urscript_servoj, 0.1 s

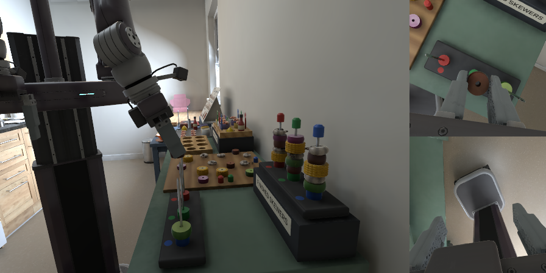R joints -17 10 30 125 0 15 32, 309 -114 230, 0 0 -100, -26 -97 0, 94. L joints -13 42 22 85 -41 38 -58, 508 180 188, 10 39 -92, 97 -26 -1, 29. Torso joints 887. Base. Camera 921 -23 317, -81 55 -23, 57 82 -4
servoj([-0.2912, 0.1725, 0.5193, 2.1900, 0.0009, 0.2584, 0.5512]) # right
rq_move(0) # right
servoj([-0.2218, 0.7388, 0.3756, 1.4814, -0.7121, 0.6636, -1.0138]) # left
rq_move(175) # left
set_torso([0.887])
set_base([0.000, 0.000, 0.0000])

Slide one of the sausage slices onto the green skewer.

servoj([-0.2154, 0.7505, 0.3819, 1.4748, -0.7254, 0.6538, -1.0040]) # left
rq_move(183) # left
set_base([0.000, 0.000, -0.0003])
